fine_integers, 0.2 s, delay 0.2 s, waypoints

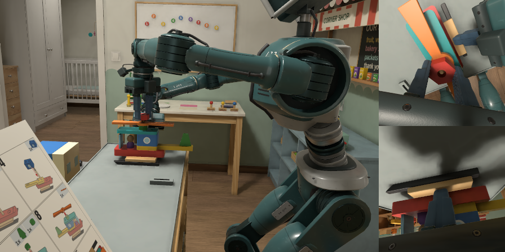R 504 -54 46, -5 65 -75, -100 -9 -2, 0. L 501 -8 166, 0 1 -100, -58 -82 -1, 34. Base. Camera 228 1005 391, 11 -96 -24, -99 -13 3
50444,-5394,4646,-19004,17150,6909,0,50099,-818,16579,-29831,9515,-17,3379,0,0,0

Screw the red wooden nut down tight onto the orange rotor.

50451,-5394,4250,-19029,17202,6879,47,50105,-823,16584,-29822,9592,180,4779,5,1,0
